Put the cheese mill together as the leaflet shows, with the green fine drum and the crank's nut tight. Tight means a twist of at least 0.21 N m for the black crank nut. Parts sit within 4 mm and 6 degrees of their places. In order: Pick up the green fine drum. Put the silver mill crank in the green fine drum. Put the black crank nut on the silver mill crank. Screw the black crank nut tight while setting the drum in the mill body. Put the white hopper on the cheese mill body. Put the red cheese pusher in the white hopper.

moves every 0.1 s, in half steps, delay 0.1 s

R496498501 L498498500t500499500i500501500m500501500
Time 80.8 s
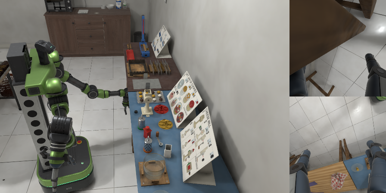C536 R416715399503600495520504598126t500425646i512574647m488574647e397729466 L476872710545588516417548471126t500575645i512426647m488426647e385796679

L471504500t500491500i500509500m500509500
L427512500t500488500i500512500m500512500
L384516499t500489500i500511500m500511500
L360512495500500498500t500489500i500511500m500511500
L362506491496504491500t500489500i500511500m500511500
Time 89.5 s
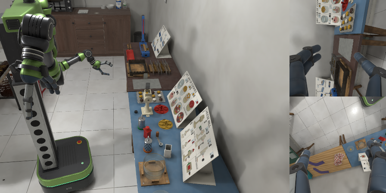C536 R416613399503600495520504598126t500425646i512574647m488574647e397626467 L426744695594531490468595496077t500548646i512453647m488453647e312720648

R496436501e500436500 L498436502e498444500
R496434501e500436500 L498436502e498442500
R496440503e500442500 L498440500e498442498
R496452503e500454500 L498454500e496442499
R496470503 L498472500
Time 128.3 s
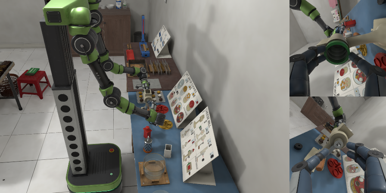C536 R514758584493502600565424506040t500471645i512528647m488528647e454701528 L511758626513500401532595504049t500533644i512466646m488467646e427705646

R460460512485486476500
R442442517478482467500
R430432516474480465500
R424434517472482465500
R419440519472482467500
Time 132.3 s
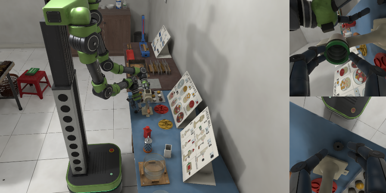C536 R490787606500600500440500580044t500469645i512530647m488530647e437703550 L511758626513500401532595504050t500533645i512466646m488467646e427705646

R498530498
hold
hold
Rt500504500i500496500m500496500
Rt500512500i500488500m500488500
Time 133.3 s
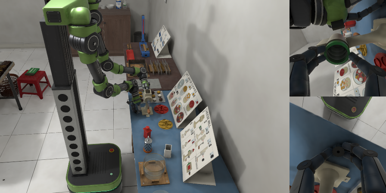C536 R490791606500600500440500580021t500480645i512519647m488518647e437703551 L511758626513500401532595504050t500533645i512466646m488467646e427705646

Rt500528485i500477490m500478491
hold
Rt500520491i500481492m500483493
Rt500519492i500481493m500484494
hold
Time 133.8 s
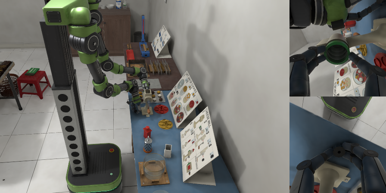C536 R490791606500600500440500580017t500483643i512518646m488516646e437703551 L511758626513500401532595504050t500533645i512466646m488467646e427705646

hold
R503458492504500498500
R506420483510500499500
R511412459522498499500
R511428439535496496500t500522490i500478491m500481492
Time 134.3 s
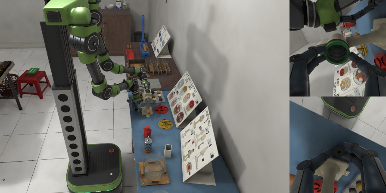C536 R491782604500600505440496580017t500483643i512518646m488517646e434704545 L511758626513500401532595504050t500533645i512466646m488467646e427705646

R511446423543496493500t500525488i500476489m500479491
R509452421547494491500t500528485i500473487m500476489
R503450424547494491500
R500448432549492494500t500527486
R499448441549490496500
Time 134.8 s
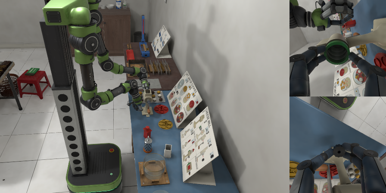C536 R493772590503593536436474573016t500484643i512518646m488516646e418706523 L511758626513500401532595504050t500533645i512466646m488467646e428705646

R500450450547486497500t500525488i500475489m500479491
R507454459547486495500t500520491i500479491m500483493
R514456465547486493500t500518492i500481492m500485493
R524460469548488489500
R534462470546488487500
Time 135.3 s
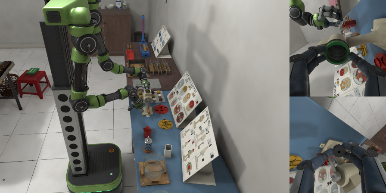C536 R494762582501576565429455554017t500483643i512518646m488516645e404704519 L511758626513500401532595504050t500533645i512466646m488467646e428705646

R539470472546490487500
R545478477548492487500
R546486483547492491500
R544492489547492493500
R539494496547490497500
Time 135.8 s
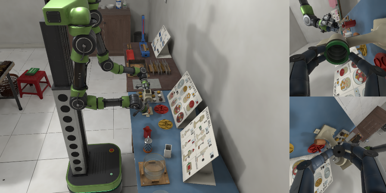C536 R503757579500552586423446532017t500483643i512518646m488516645e405705526 L511758626513500401532595504050t500533645i512466646m488467646e428705646

R536494502548488502500 L498500498499500506500
R534492506548486502500 L498500498495500542500
R533488508548486502500 L498500498490500583500
R538482504547486497500 L498500498487500615500
R538482504545488495500 L498500498485500631500
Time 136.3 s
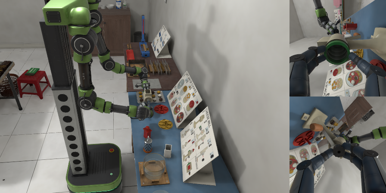C536 R510755580491521597421439505017t500483643i512518646m488516645e419707528 L510758626513499401498600499049t500533645i512466646m488467646e433703648

R535504514539494492500 L498500498484502637500
R525528527533498492500 L498498498485502633500
R515532526521500494500 L498498498489502597500
hold
R501508506t500518493i500480491m500484494 L498498498497502524500
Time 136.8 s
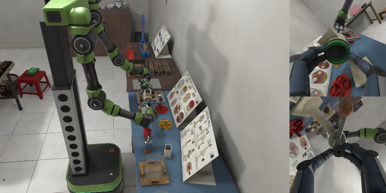C536 R515758584488500599419443490017t500483643i512518646m488516645e431706528 L510758626513500401429570491049t500533645i512466646m488467646e451696655

hold
hold
Rt500519492i500481492
hold
R498500504
R497500510502498500500
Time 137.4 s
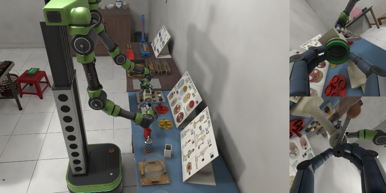C536 R515758585488500599418443491017t500482644i512517646m488516645e432706528 L510758626512500401426567491049t500533645i512466646m488467646e452695655

R496500516
R496500520
R495500522
R496498520
R496498514497500522500 L498498498504500482500
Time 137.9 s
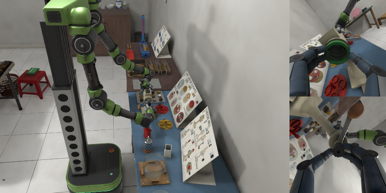C536 R515758588487500599419443489017t500482644i512517646m488516645e432706528 L510758626512500401426567491049t500533645i512466646m488467646e452695655

R495498509493500560500t500523490i500478491m500483493 L500498496508500451500
R495498507487500597500t500527487i500475489m500480492 L501498494511500421500
R495498507484500623500t500528485i500474488m500478491 L501498494512500397500
R497500508480500637500m500479491 L499498494513500385500
R499500508479498645500 L499496494516500379500
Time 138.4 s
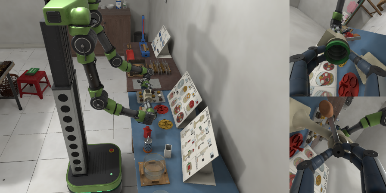C536 R514758589487498599458409493016t500483644i512517645m488515645e437706529 L510758626512500401462592495049t500533645i512466646m488467646e440701651

R499500506477498648500 L499496494516498377500
R499498506477496648500 L499496492516498377500
R499498506477496644500 L499498492516498381500
R499496506481496629500 L499498494514498393500
R499496506483496615500 L499498494513498405500
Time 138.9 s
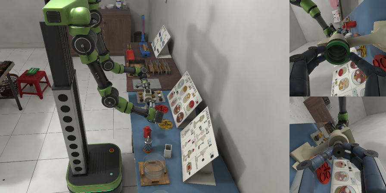C536 R514758589489499599555416505016t500483643i512518645m488515645e458700530 L511758626512500401543590505049t500533645i512466646m488467646e426705645

R498496504487496597500 L498500496511498421500
R496494500490498565500 L496500498508498447500
L498498498503498470500
R498496498
Rt500522490i500477490m500483493
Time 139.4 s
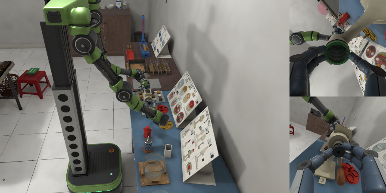C536 R514758590488499599589455510016t500483643i512518645m488515645e473692532 L511758626512500401576564509049t500533645i512466646m488467646e423706644

Rt500518493i500480492m500486495
Rt500522490i500478490m500484493
Rt500524489i500477490m500482493
Rt500512495i500489496m500491497 L498500498
Rt500500499i500501500m500501500
Rt500498500i500502500m500502500
Rt500498500i500503500m500503500
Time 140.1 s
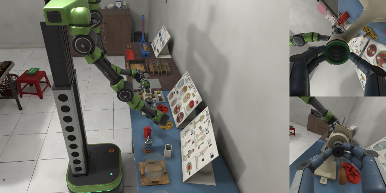C536 R514758590488500599589456511022t500479644i512519646m488517646e474692532 L511758626512500401577563509049t500533645i512466646m488467646e423706644

Rt500498500i500503500
Rt500499500m500502500
R496498498502500482500 L498498498500500514500
R496500498505500452500 L498498498496500538500
R496500498510500427500 L498500498493500560500
R496498500513500405500t500499500i500501500m500503500 L498500498491500579500
R498498500515502383500t500498501m500503501 L498500498489500597500
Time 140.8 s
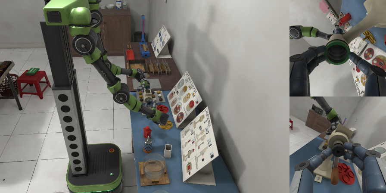C536 R514758590487500599574434509025t500478644i512521646m488519646e462698531 L510758626512499401562578507049t500533645i512466646m488467646e424705645

R498498500517502367500i500501501 L498500498487500611500
R498498498518502359500i500501501m500502501 L498500498486500619500
R498498498519502355500 L498500498486500621500
R498498498519502353500t500499500i500501500m500501500 L498500498486502621500
R500500498519502355500t500504500i500495500m500495500 L498500498486502621500
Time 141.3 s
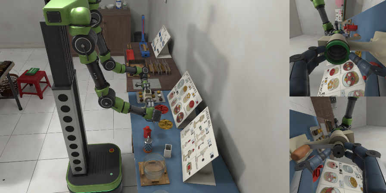C536 R514758590487499599491400498029t500476645i512523647m488523647e440705529 L510758626513499401489599498049t500533645i512466646m488467646e436703649

R500500498518504359500 L498500498487502617500
R502502496514504395500 L498498498490502589500
R502502496503504472500t500499500i500495500m500495500 L498498498497502524500
R500502498492504551500t500507498i500495498m500495498 L498498498505502458500
R498500498486502607500t500519492i500485494m500485494 L500498498512500411500
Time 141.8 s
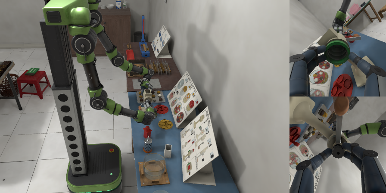C536 R514758590486499599429430490023t500479645i512518647m488519647e433706528 L510758626513500401436576492049t500533645i512466646m488467646e448698654

R498500498483502633500t500530485i500478490m500476489 L500496498515500389500
R500500498479500645500t500531483i500477489m500474488 L500496498516500379500
R500500496479500649500m500474488 L498496498516500377500
R500500496477498648500 L498496498516500377500
R500498496477498644500t500521490i500484493m500481492 L498496498516498381500
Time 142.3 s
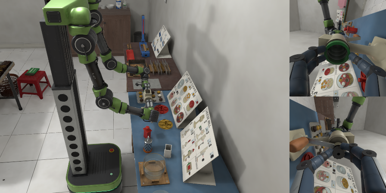C536 R514758590488498599505400498016t500483644i512514645m488517646e444704529 L510758626512500401502600500049t500533645i512466646m488467646e433703648

R500498496481496631500t500506498i500495498m500494498 L498498498514498393500
R500500496483496613500t500499500i500501500m500501500 L500498498513498409500
R500500496487496597500t500497500i500501500m500502500 L498500498511498423500
R500500496493498547500t500497500i500502500m500503500 L498500498504498462500
R498498498499498488500 L498500498499498510500
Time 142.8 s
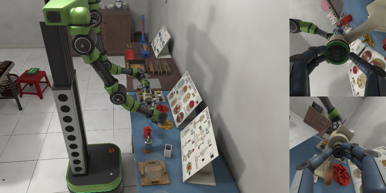C536 R514758590488499599579440509021t500480644i512518646m488519646e466696531 L510758626512501401567574508049t500533645i512466646m488467646e423706644

R496498498507500438500t500499500 L498500498492500549500
R496498500511500403500 L498498498489500581500
R496498500516500379500t500501500 L498500498486500601500
R498498498518500365500i500498499 L498500498487500615500
R498498498518502357500 L498502498486500621500
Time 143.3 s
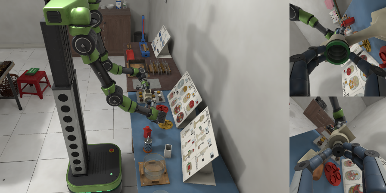C536 R514758590487499599544410505025t500479644i512520646m488521646e451702530 L510758626512499401534594503049t500533645i512466646m488467646e428705646

R498498498519502353500 L498500498486500623500
R500500498519502353500t500499501i500499500m500498500 L498500498486502623500
R500500498519504355500t500497501i500502501m500495500 L498500498486502619500
R502500498518504361500 L498498498487502615500
R502502496510506417500t500498501m500495500 L498498498492502570500
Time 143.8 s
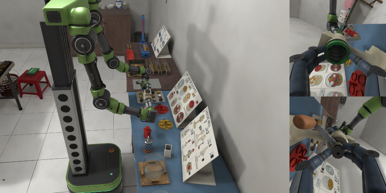C536 R514758590486499599447415491025t500477645i512520646m488519646e434706529 L510758626513500401453588493049t500533645i512466646m488467646e445699653

R500504496498504498500t500506499i500496499m500496499 L498498498500502502500
R498502498490502571500t500519493i500485495m500487495 L500498498509502441500
R498500498485500617500t500530485i500476490m500477489 L500498498513500403500
R500500498482500637500t500529484i500478490m500474487 L500496498515500387500
R500500496479500645500t500526487i500480492m500476489 L498496498516500381500
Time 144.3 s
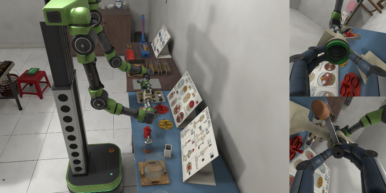C536 R514758590487498599462408493017t500482643i512516645m488517646e438705529 L510758626512500401465594496049t500533645i512466646m488467646e438702650

R500500496477500648500t500528485i500478491m500473488 L498496498516500377500
R498498496477498648500 L498496498516500377500
R498498496480498641500t500516493i500487495m500485494 L498496498515498385500
R498498496482496623500t500501500i500499500m500498500 L498498498514498399500
R500498496486496607500t500499500i500501500m500501500 L498498498512498413500
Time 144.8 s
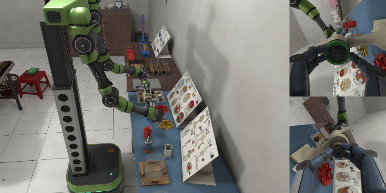C536 R514758590489499599557418505018t500482643i512516645m488517646e458700530 L510758626512500401546589505049t500533645i512466646m488467646e425705645

R500498496488496583500t500497500i500502500m500502500 L498500498508498430500
R500498498495498528500 L498500498503498476500
R498498500503498472500m500501499 L498500498495498524500
R496498500508500426500i500500499 L498500498491500561500
R496498500514500395500 L498500498488500589500
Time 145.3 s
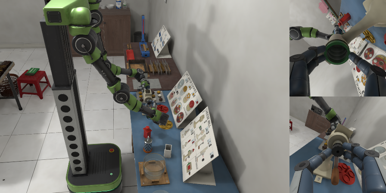C536 R515758590488500599578438509024t500479644i512520646m488520646e463698531 L511758626512500401565575508049t500533645i512466646m488467646e424706644

R496498500517500373500i500499499 L498500498488500607500
R496498498518500361500t500501500i500498499 L498500498487500617500
R498498498519502355500t500502500 L498500498486500621500
R500498498519502353500 L498500498486502621500
R500498498519502353500t500500502i500503502m500497501 L498500498486502621500
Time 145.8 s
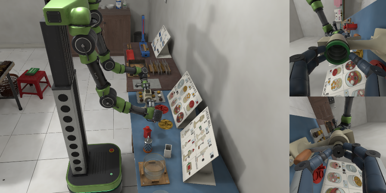C536 R514758590487499599500400499023t500480644i512520645m488520646e442705529 L510758626513499401496600499049t500533645i512466646m488467646e434703649

R500500498519504355500t500497502m500501501 L498500498486502619500
R502500498517504369500t500510497i500494499m500491498 L498498498487502609500
R502502496507504438500t500524489i500482493m500482492 L498498498494502552500
R502502496495504522500t500533482i500474489m500474488 L498498498502502482500
R498500496488502589500t500529484m500474488 L498498498510502427500
